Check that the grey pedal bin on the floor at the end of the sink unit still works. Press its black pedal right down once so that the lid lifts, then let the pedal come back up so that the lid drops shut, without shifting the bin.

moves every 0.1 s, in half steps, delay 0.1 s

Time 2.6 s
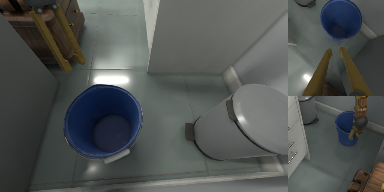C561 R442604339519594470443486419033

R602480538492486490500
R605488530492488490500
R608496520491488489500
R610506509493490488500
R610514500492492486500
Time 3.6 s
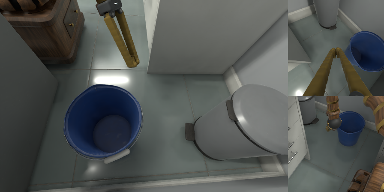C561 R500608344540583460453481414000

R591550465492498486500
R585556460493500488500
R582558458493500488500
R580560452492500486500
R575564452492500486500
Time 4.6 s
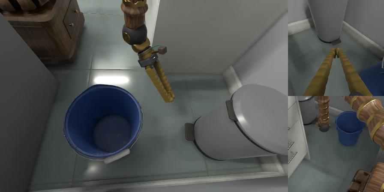C561 R544640321555567451449481416000

R533542465494500492500
R525532472497502493500
R515524479498502494500
R509516485
R505510491
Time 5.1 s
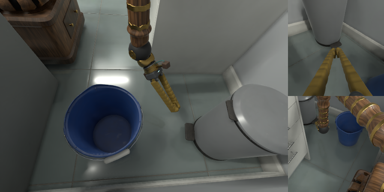C561 R552650314558563448447481417000

R503502497499500498500
R499500498
hold
R500500500
hold
R506502493
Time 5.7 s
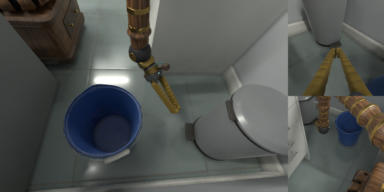C561 R552650313559562448447481417000

R515504483
R524508475
R533512465
R539516458
R544518454
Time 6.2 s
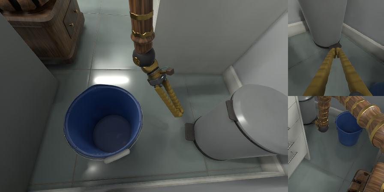C561 R557652307559562448447481418000

R546520453
R544522454
R538522456
R532526463
R527526471
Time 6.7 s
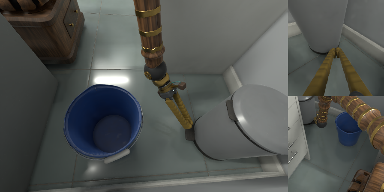C561 R569658295559562448447481418000

R519526479
R512524487
R504524494
R502522499
R502520499
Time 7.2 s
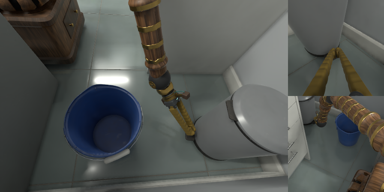C561 R574666290559562448447481417000

R500522500
R498522501
R500520500
R500528500
R500530500
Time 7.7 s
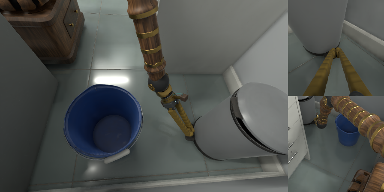C561 R574670290559562448447482417000

R500532500
R500530500
R500530500
R500526500
R500522500
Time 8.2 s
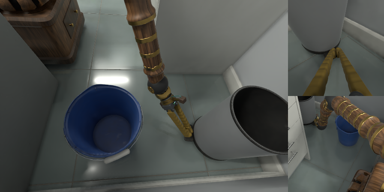C561 R574675290559562448447482417000

R498516501
hold
hold
R498506501
R498500501
R498492501
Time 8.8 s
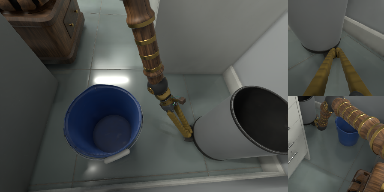C561 R575676290559562448447482417000

R498484501
R500480500
R502480499
R502482499
R502482499
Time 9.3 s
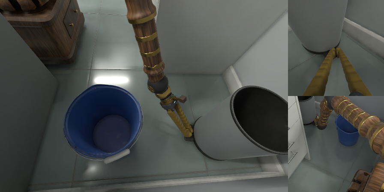C561 R574673290559562448447481417000

R500482500
R501480502
R499478503
R495474504500500500540
R489468511500500500540
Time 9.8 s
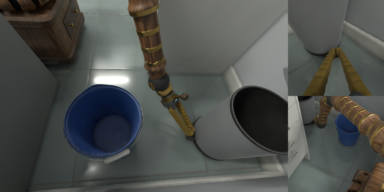C561 R574667290559562448447481417000

R483462518500500500540
R476452525500500500540
R467450535501500502540
R464448539501500502540
R462452539500500500540
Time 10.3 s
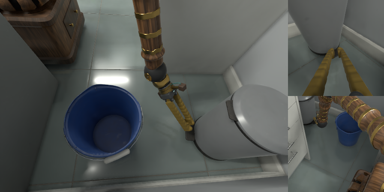C561 R569656296559561448447481417019

R460454540500500500540
R459456543501500502540
R464460539501500502540
R469468534501500502540
R473474529501500502540
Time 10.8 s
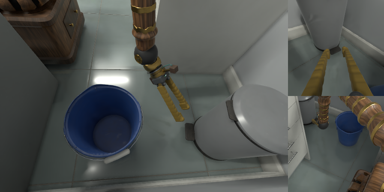C561 R558644307560561448447481417064

R479478524500502500540
R483482518500502500540
R488488513500500500540
R493494505500500500540
hold
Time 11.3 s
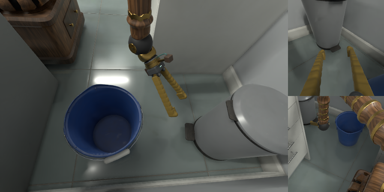C561 R552639313559561448447481417109

hold
hold
R500498500
hold
hold
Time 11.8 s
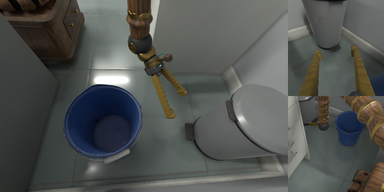C561 R552639313559561448447481417140

hold
hold
hold
hold
hold
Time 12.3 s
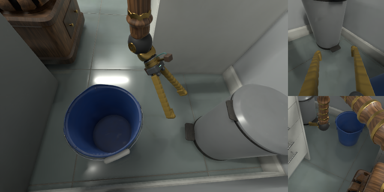C561 R552638313559561448447481417140

hold
hold
hold
hold
hold
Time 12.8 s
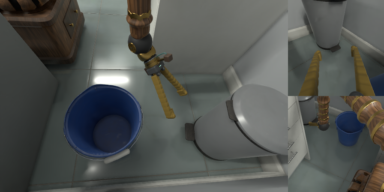C561 R552638313559561448447481417140

done
